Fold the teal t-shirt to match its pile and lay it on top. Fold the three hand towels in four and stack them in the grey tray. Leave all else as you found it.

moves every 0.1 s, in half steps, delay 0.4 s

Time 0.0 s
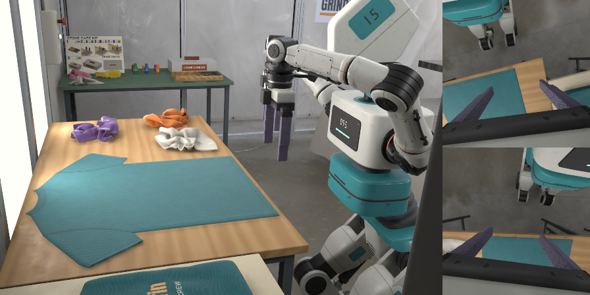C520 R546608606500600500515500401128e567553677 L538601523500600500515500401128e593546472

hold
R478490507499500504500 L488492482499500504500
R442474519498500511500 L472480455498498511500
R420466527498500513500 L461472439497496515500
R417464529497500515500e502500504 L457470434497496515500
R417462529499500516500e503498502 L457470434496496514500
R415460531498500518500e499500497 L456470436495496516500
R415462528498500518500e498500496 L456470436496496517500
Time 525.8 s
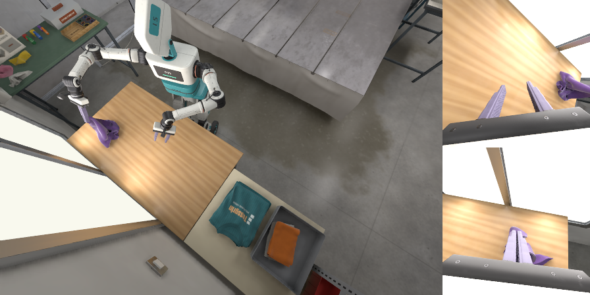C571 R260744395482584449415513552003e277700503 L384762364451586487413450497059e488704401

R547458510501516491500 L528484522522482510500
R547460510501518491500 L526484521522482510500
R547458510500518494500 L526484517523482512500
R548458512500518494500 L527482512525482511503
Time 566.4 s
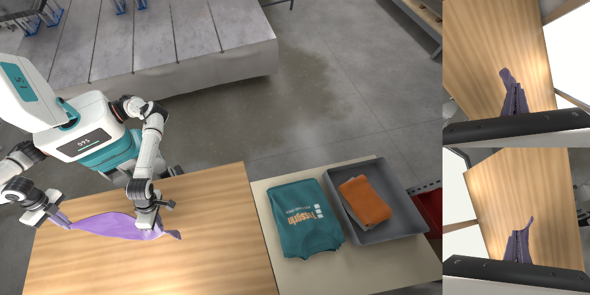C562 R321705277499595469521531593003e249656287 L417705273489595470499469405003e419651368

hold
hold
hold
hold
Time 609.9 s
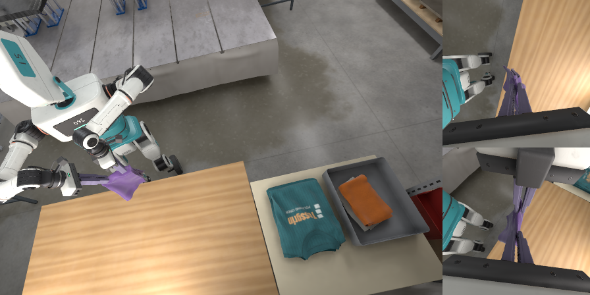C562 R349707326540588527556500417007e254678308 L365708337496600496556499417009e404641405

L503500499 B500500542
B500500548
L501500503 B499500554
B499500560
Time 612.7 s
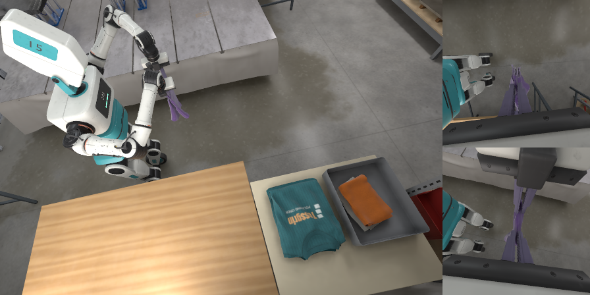C562 R404707446486588546596500528006e391678350 L399708465501600495596500528008e346641522

B507500499
B512500500
B516500500
B520500500
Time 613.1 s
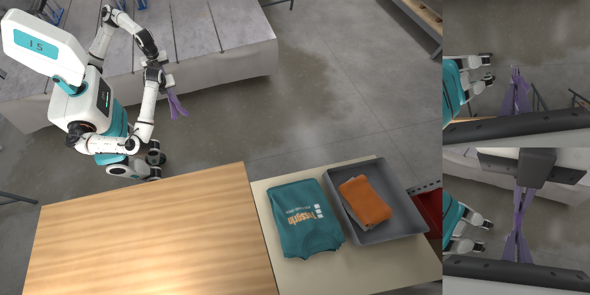C562 R404707448486588546596500529006e392678351 L398708466502600495596500529008e344641523

B524500500
B527500500
B531500500
B535500500
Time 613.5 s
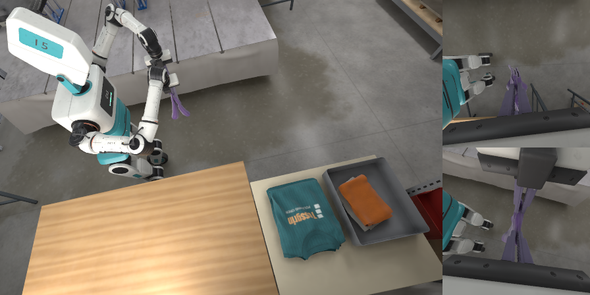C562 R411707449486588546596500529006e399678352 L405708468501600495596500529008e352641524

B538500500
B542500500
B545500500
B548500500
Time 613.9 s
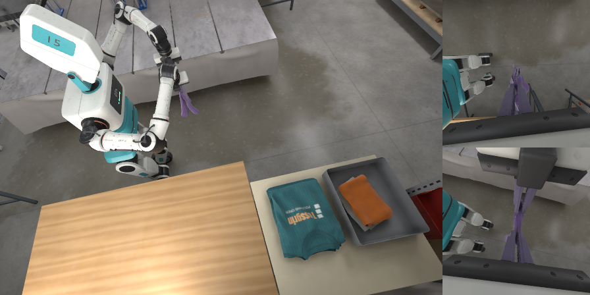C562 R422707451486588546596500529006e409678354 L416708470502600495596500529008e361641526

B551500500
B555500499
B557500499
B560500500
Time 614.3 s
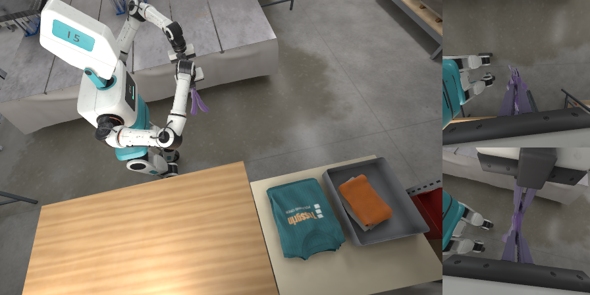C562 R441707454486588546596500529006e427678358 L435708473501600495596500529008e379641530

B562500500
B564500500
B566500500
B568500500
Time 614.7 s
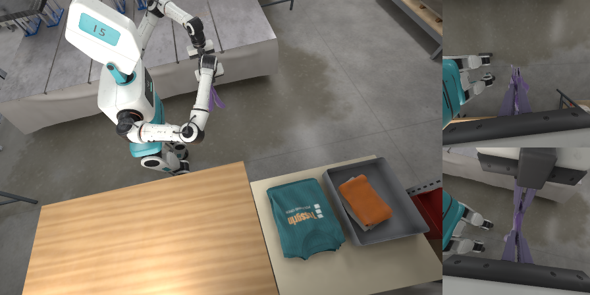C562 R465707459486588546596500529006e450678362 L459708477501600495596500529008e402641534

B569500499
B571500499
B572500500
B573500500
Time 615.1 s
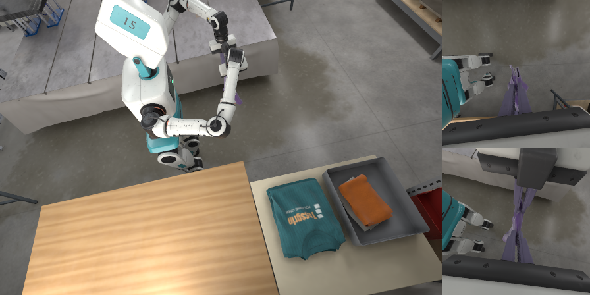C562 R497707465486588546596500529006e485678368 L491708483501600495596500529008e438641540

B574500500
B575500500
B575500500
B574500499
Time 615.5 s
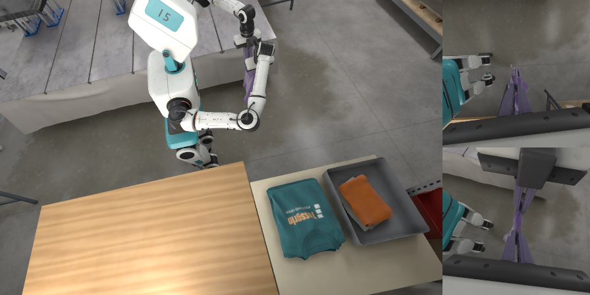C562 R528707470486588546596500529006e516678374 L523708489501600495596500529008e469641546

B574500499
B574500500
B574500500
B573500500
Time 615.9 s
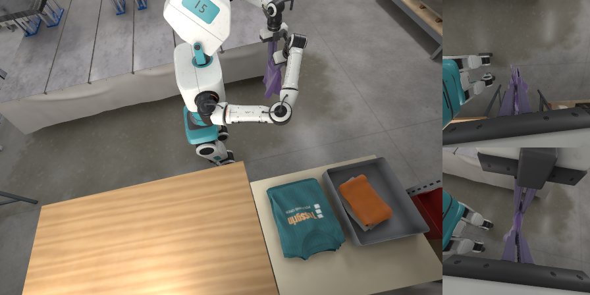C562 R557707475486588546596500529006e541678378 L552708494501600495596500528008e494641550

B572500500
B570500500
B569500499
B567500499
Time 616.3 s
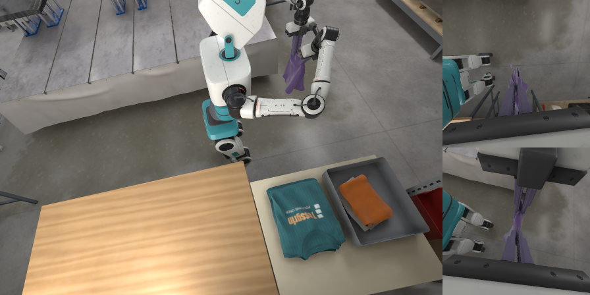C562 R593707482486588546596500529006e581678385 L588708501501600495596500528008e534641558

B566500500
B564500500
B561500500
B558500500
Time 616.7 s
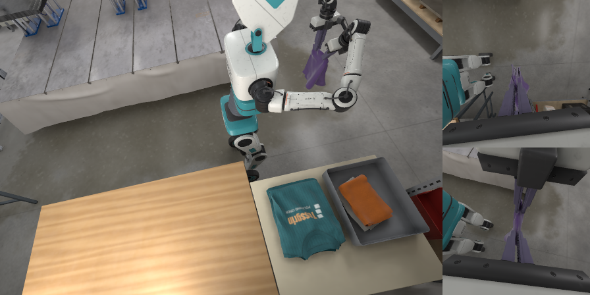C562 R623707487486588546596500529006e611678391 L618708506501600495596500528008e565641563

B556500500
B553500500
B550500500
B547500499
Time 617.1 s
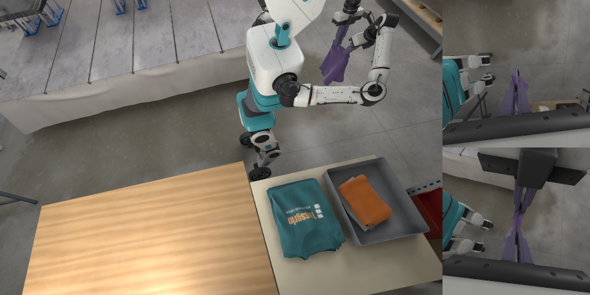C562 R650707492486588546596500529006e638678396 L645708511501600495596500528008e592641568

B544500499
B541500500
B537500500
B534500500
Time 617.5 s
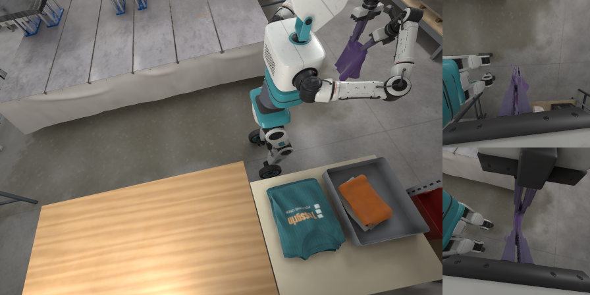C562 R672707496486588546596500529006e660678400 L667708515501600495596500528008e614641572

B530500500
B526500500
B522500500
B518500500
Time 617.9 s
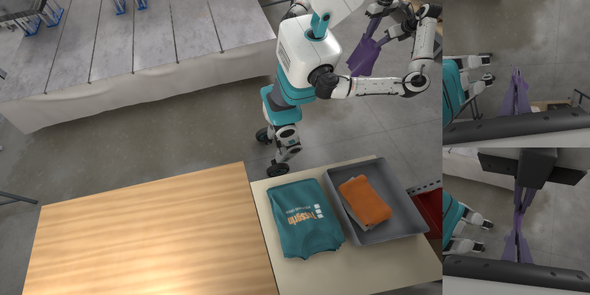C562 R687707498486588546596500529006e673678402 L682708517501600495596500528008e627641574

B514500500
B510500500
B506500500
hold
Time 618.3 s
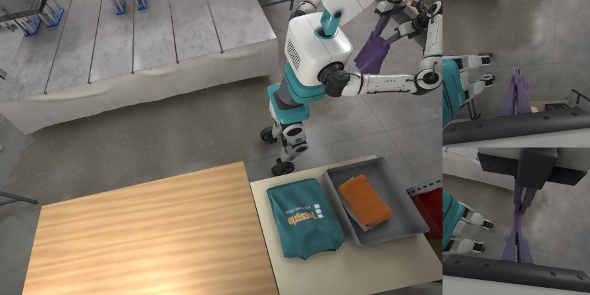C562 R699707500486588546596500529006e687678404 L694708519501600495596500528008e640641576

B500500496
B501500489
B502500482
B502500475
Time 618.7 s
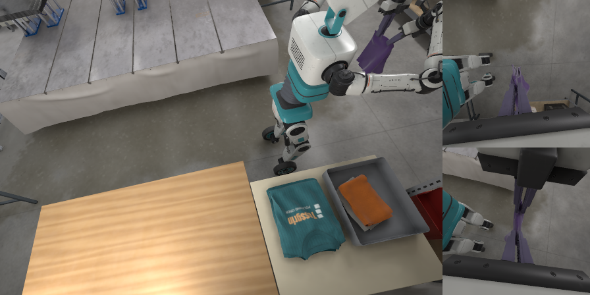C562 R702707501486588546596500529006e690678405 L697708520501600495596500528008e643641577

R501500498 B502500468
L498500499 B503499462
B503499456
R502500496 L501500498 B503500449
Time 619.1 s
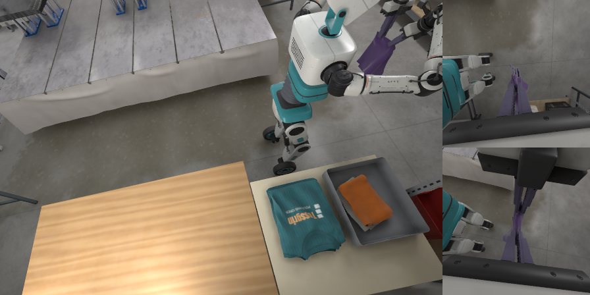C562 R703707497488588547597500525006e688678402 L699708516501600495597500524008e647641575

B504500444
B505500439
R501500498500502500500 B505500435
B504500430
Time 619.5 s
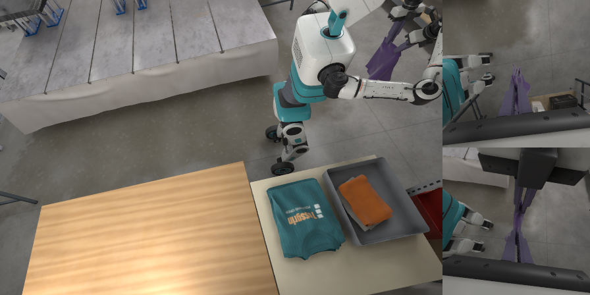C562 R706707480494588548599500511006e676678388 L704708499500600495599500511009e663641566

L498500499 B505499427
B505499424
R501500498500502500500 B505500421
B506500419
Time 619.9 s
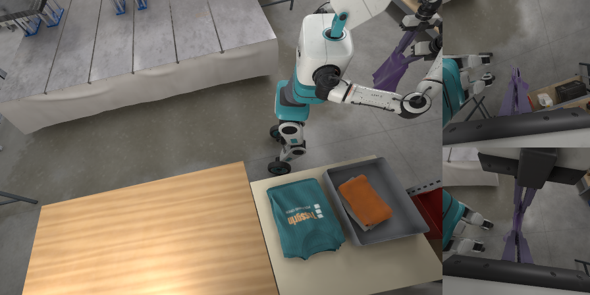C562 R706707457504588548600500490006e659678373 L709708477499600495600500491008e681641550

B506500418
B506499417
R498500499 B506499417
B506500418
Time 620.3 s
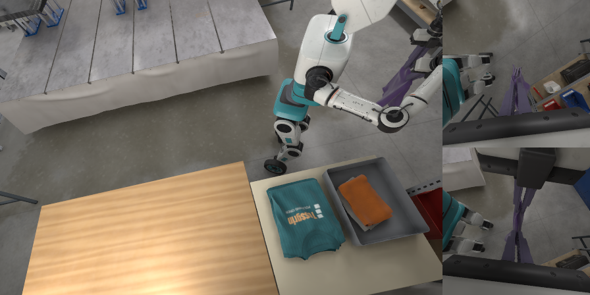C562 R700707430516587546594500466006e634678359 L707708449498600495594500467008e698641526

B505500419
B505500421
B505499423
B505499426
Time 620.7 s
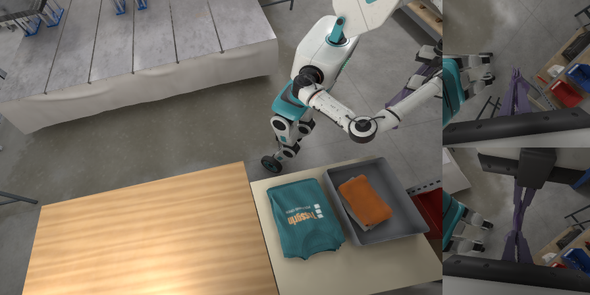C562 R687707404527587540583500444006e605678353 L698708420497600496583500444008e709641498

B505500430
B505500434
R502500501 B504500439
B504500444
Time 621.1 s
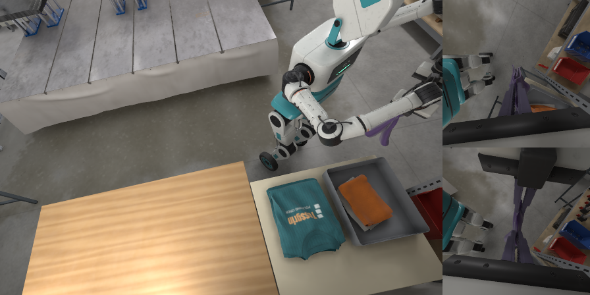C562 R672707386535587534569500428006e584679352 L686708399496600497570500428008e713641476

B504500449
R502500501 B503500454
B502500460
L502498501 B502500467
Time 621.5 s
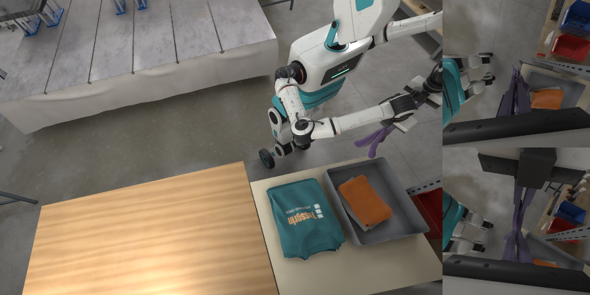C562 R654707372541587526553500415006e560679357 L671708382496600498554500416008e712641451

B502500474
L502500501499502502500 B502500481
L502500501 B501500488
R502500501
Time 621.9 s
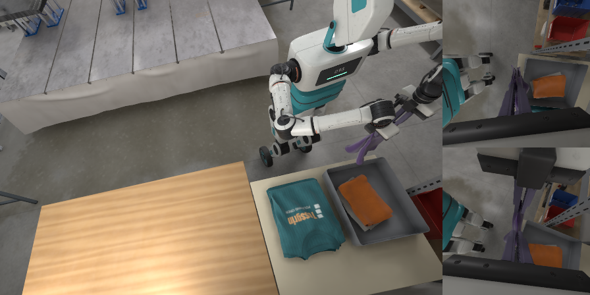C562 R639707364544587520540500408006e542679364 L657708372496600498541500409008e707641432

hold
hold
hold
R500500500500500500500 L500500500
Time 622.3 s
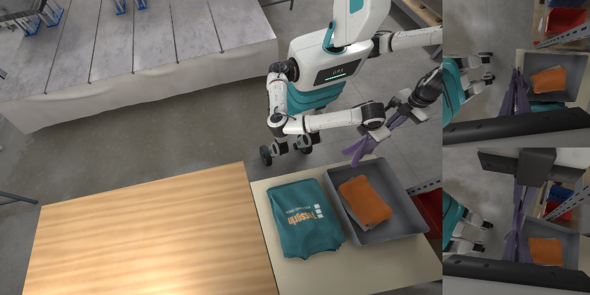C562 R635707362545587518537500407006e538678366 L654708369495600498537500407008e707642428

hold
hold
hold
hold
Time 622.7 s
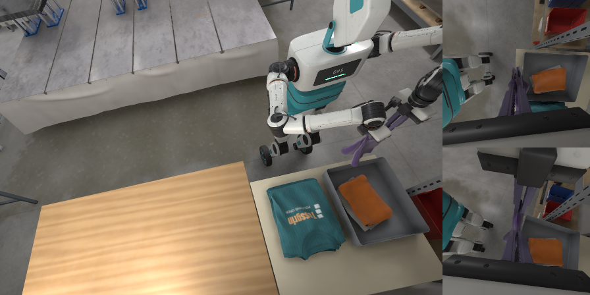C562 R636707362545588518537500407006e539678366 L654708370495600498537500407008e707642428

hold
hold
hold
hold
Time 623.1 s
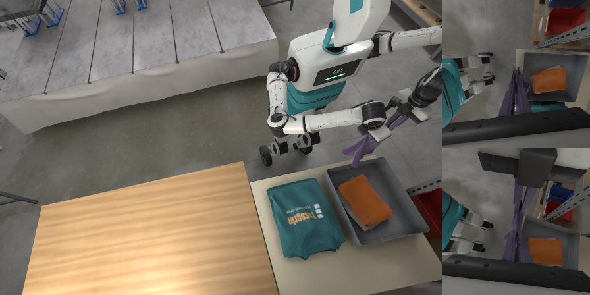C562 R636707362545587518537500407006e539678366 L654708370495600498537500407008e707642428

hold
hold
hold
hold
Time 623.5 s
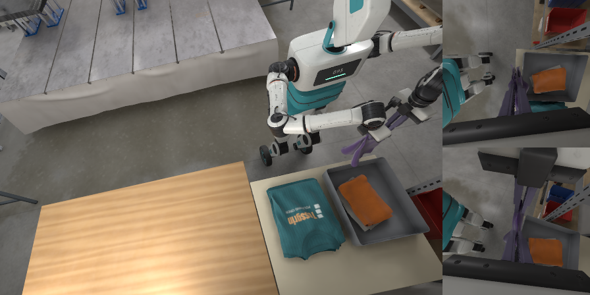C562 R636707362545587518537500407006e539678366 L654708370495600498537500407008e707642428

hold
hold
hold
hold
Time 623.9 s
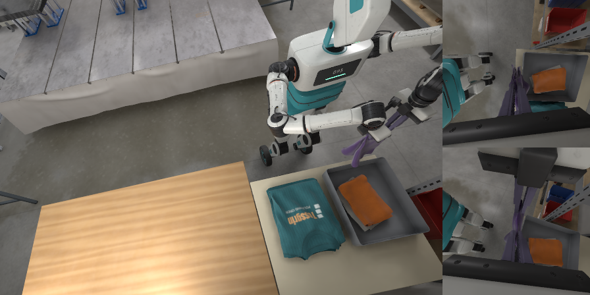C562 R636707362545587518537500407006e539678366 L654708370495600498537500407008e707642428

R490506506 L490506506
R479512513 L479512513502500501500
R468522521502500501500 L467522523
R460530526504500502500 L461532529504500500500
R461540524506500501500 L461540524506500501500
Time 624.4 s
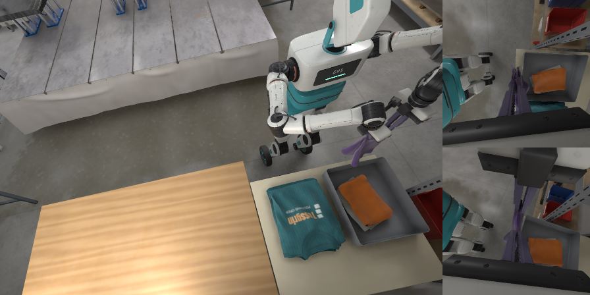C562 R636707363545588518537500407006e538679366 L654708370495600498537500407008e707642428

R466546520508500502500 L466546520508502502500
R473552512507500504500 L472552514507502504500
R478556506507500504500 L477556508507500504500
R482558504510500503500 L484558505509500505500
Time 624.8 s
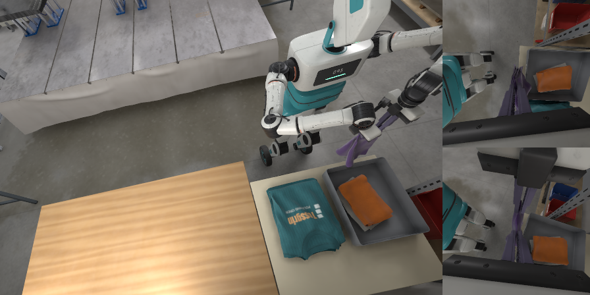C562 R629712367544588519537501407006e531682367 L648713374494600500538502407008e705641427

R487558502510500503500 L487558502510502503500
R493548501507500504500 L493546501507502504500
R496534500505500503500 L497532501505500503500
R498516499504500502500 L500516500
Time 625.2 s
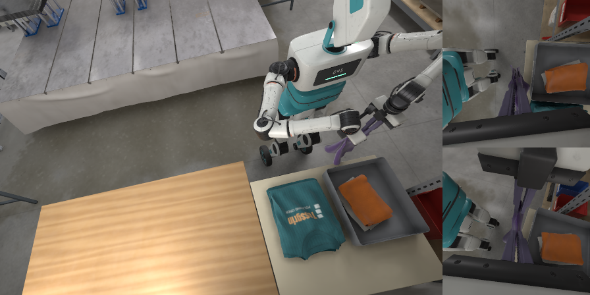C562 R623723370543587524537507407006e525689368 L641724377493600505538507408008e703645422

R500504500 L500506500
hold
hold
hold
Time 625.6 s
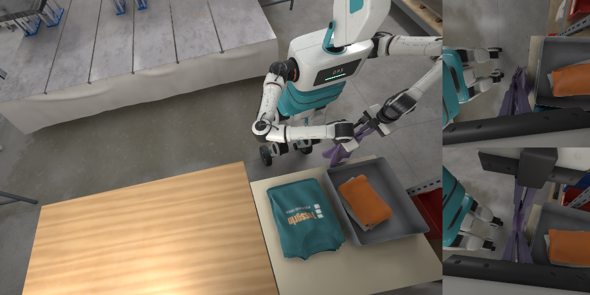C562 R621733370541587529537513408006e523694369 L639734377490599511537513408008e702651417

hold
hold
L499498502502500501500
hold
